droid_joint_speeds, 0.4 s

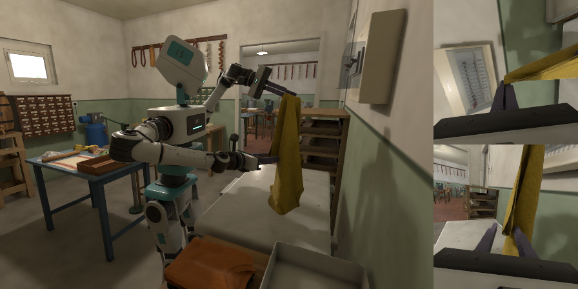R joints 97 68 -111 112 26 15 -122, 546 -124 1122, 55 83 -12, 84 -55 -1, 48. L joints 141 -5 -109 72 -102 67 -8, 613 -88 1370, 93 -4 -37, -37 1 -93, 3. Torso joints 399. Base. Camera 661 -986 1388, -37 90 -24, 93 38 -1

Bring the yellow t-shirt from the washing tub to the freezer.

[0.00, 0.00, 0.00, 0.00, 0.00, 0.00, 0.00, 0.71, 0.00, 0.00, 0.00, 0.00, 0.00, 0.00, 0.00, 0.99, 0.000, 0.000, 0.000, 0.000]
